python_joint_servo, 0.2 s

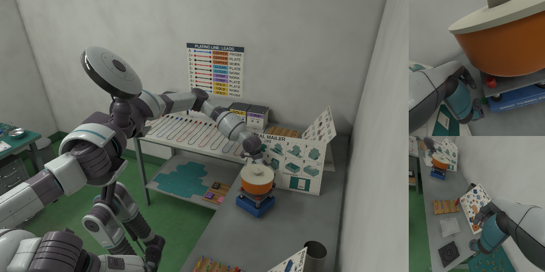R joints 119 120 -84 123 110 -74 -27, 346 -580 404, 0 0 -100, 86 50 0, 44, tips 21 26 153, 34 90 155, 9 91 155. L joints 74 67 -84 99 79 -31 9, 664 331 41, -8 -17 -98, -90 43 0, 16, tips 24 -33 134, 26 -84 135, 9 -54 93. Torso joints 524. Base. Camera 648 -963 1127, -20 84 -51, 98 21 -3
right.servo_j([2.074, 2.098, -1.472, 2.148, 1.923, -1.286, -0.471])
right.gripper.move(0.044)
right.move_thumb(0.021, 0.026, 0.153)
right.move_index(0.034, 0.090, 0.155)
right.move_middle(0.009, 0.091, 0.155)
left.servo_j([1.298, 1.168, -1.458, 1.725, 1.380, -0.544, 0.154])
left.gripper.move(0.016)
left.move_thumb(0.024, -0.033, 0.134)
left.move_index(0.026, -0.084, 0.135)
left.move_middle(0.009, -0.054, 0.093)
torso.move(0.524)
base.move(0.000, 0.000, 0.000)

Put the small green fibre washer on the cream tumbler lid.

right.gripper.move(0.045)
right.move_thumb(0.021, 0.025, 0.153)
right.move_index(0.034, 0.091, 0.155)
left.servo_j([1.277, 1.156, -1.461, 1.715, 1.373, -0.525, 0.156])
left.move_thumb(0.025, -0.032, 0.134)
